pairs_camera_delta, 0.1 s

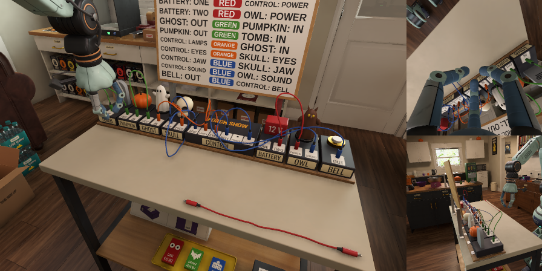R -272 -71 663, -1 71 70, -2 -70 71, 22, tips 0 -19 146, 17 10 147, -17 10 147. Base. Camera 491, 0 -83 -56

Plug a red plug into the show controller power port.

position x=+0 y=+0 z=+0 rotation rx=-0.1 ry=+0.1 rz=+0.1 grip=+1 thumb thumb_x=+0 thumb_y=+0 thumb_z=+0 index index_x=+0 index_y=+0 index_z=+0 middle middle_x=+0 middle_y=+0 middle_z=+0 | base forward=+0 left=-3 turn_left=+0.0
